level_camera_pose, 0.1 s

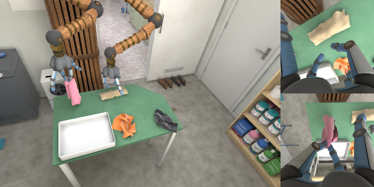R -417 710 804, 0 100 0, 90 0 -43, 0, tips 0 -8 181, 123 0 175, 0 11 181, -115 0 177. L -146 860 944, 0 100 0, 77 0 64, 40, tips 0 30 179, 146 0 158, 0 -30 179, -140 0 163. Base. Camera 1860, 7 70 71, 100 -9 0
R396677451500600500590500457000t500500500i500500500m500500500r500500500 L463715486500600500577500564040t500500500i500500500m500500500r500500500 B500500500

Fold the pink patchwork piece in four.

Rt500521487i506500496m500471482r499500500 Li499500501m500501500r494500494
